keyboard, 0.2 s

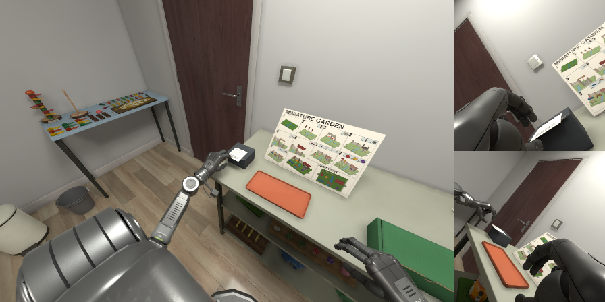R 311 489 136, -20 74 64, -22 -67 71, 36, tips 15 21 124, 24 72 125, 7 73 125, -10 40 66, -21 39 59. L -11 511 548, 51 53 67, -32 85 -42, 26, tips 15 -26 124, 24 -67 126, 6 -67 125, -10 -40 66, -22 -39 60. Base. Head 38 38. Camera 1407, -1 63 77, 100 2 0

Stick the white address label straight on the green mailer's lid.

L> d11 f12 w16 i2 l2 x1
